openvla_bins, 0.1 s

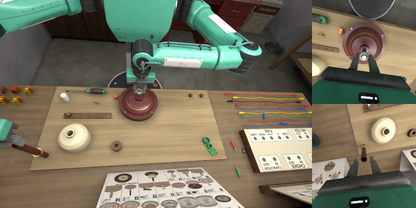R -429 114 423, -14 50 85, 99 1 16, 36. L -76 -63 654, -15 50 85, 99 0 17, 28. Base. Camera 694, 15 -49 -86

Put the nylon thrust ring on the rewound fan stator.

128 128 128 128 128 128 84 127 132 135 128 128 128 55 128 128 128
